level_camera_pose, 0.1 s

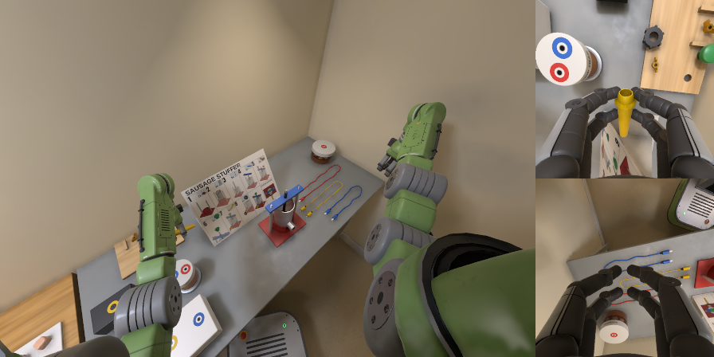R 507 548 531, -1 100 0, -87 0 -49, 6, tips 18 -11 146, 18 11 147, -18 11 146, -18 -11 146. L -360 665 305, -11 99 -13, -70 2 72, 11, tips 19 14 145, 18 -13 145, -18 -15 146, -18 16 146. Base. Camera 827, 0 75 66, 100 0 0
R627637383499600500413500451006t500500500i500500500m500500500r500500500 L410666326489599487430502572011t500500500i500500500m500500500r500500500 B500500500

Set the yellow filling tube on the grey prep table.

Rm500501500 L422668322483596479450510586000t500485493i500521490m500524488r500474488
